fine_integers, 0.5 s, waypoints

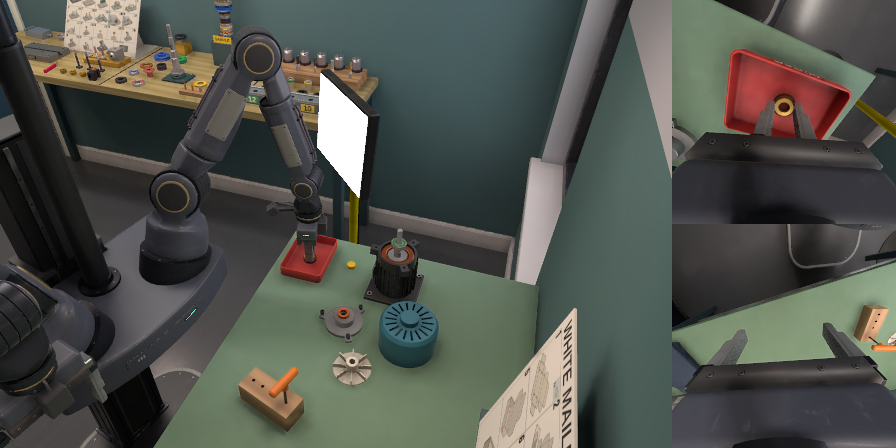R 318 -289 1082, 0 0 -100, 0 100 0, 110. L 261 400 848, 0 0 -100, -46 89 0, 26. Camera 841 -414 1751, -41 66 -63, 85 52 0
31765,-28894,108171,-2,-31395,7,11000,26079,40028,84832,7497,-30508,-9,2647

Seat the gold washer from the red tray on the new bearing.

31775,-28933,108163,-3,-31404,3,11000,26197,40004,86708,7485,-30495,31,16
